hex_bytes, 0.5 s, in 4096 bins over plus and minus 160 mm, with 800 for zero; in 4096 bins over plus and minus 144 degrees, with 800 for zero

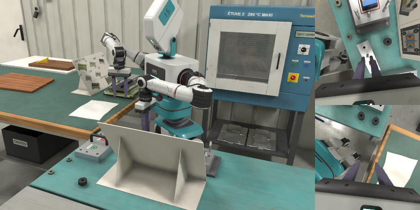R -219 556 1568, 0 100 0, -98 0 19, 57. L -51 631 1243, 0 100 0, -46 0 -89, 19. Base. Camera 1622, 1 37 93, 100 -1 0

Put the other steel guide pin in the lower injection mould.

8008008008008008008D77F98038CD800801807D08800800800
